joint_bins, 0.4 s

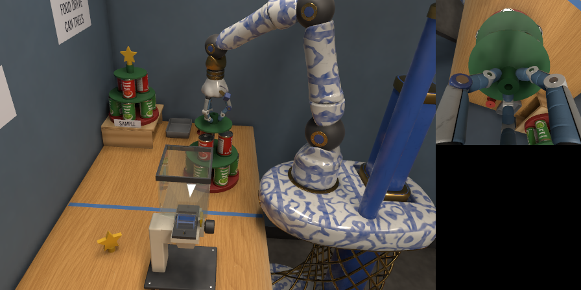R joints 31 11 0 113 -1 57 -28, 388 -203 259, -1 -1 -100, 100 -5 -1, 24, tips 0 -20 146, 18 10 145, -18 10 146. Torso joints 574. Base. Camera 375 856 797, -1 -85 -53, -100 -2 5

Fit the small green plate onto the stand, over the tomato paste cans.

128 137 128 137 128 111 128 16 128 128 128 128 128 128 128 128 128 128 128 128 128
